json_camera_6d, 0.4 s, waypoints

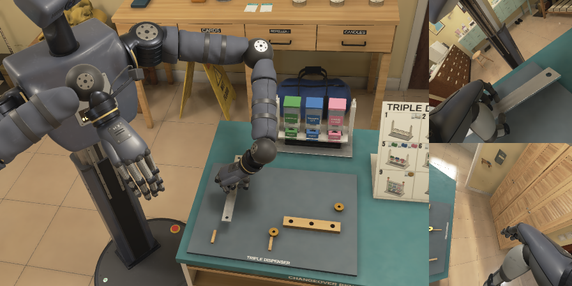R -152 64 936, 12 71 70, 63 49 -60, 96, tips 15 -12 123, 21 106 124, 4 106 125, -13 107 122, -28 104 102. L 61 145 1387, 12 71 70, 98 5 -21, 13, tips 17 -28 106, 17 -67 107, 6 -45 63, -10 -42 57, -22 -41 51. Base. Camera 1123, -12 -71 -70
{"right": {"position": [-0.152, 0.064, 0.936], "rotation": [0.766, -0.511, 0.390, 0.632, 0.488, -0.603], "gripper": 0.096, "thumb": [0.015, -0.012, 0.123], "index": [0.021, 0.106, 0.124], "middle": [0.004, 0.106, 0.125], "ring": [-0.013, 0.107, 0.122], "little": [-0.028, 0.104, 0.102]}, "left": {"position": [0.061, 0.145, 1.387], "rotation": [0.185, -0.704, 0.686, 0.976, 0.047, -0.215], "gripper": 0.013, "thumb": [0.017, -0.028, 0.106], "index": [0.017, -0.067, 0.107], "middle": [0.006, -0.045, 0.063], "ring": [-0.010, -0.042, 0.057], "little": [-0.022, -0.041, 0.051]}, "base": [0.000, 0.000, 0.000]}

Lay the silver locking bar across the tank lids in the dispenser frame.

{"right": {"position": [-0.152, 0.063, 0.937], "rotation": [0.766, -0.511, 0.390, 0.631, 0.487, -0.603], "gripper": 0.096, "thumb": [0.015, -0.012, 0.123], "index": [0.021, 0.106, 0.124], "middle": [0.004, 0.106, 0.125], "ring": [-0.013, 0.107, 0.122], "little": [-0.028, 0.104, 0.102]}, "left": {"position": [0.089, 0.083, 1.363], "rotation": [0.031, -0.703, 0.711, 0.992, -0.063, -0.106], "gripper": 0.000, "thumb": [0.017, -0.034, 0.104], "index": [0.018, -0.061, 0.105], "middle": [0.007, -0.045, 0.063], "ring": [-0.010, -0.042, 0.056], "little": [-0.021, -0.041, 0.051]}, "base": [0.000, 0.000, 0.000]}
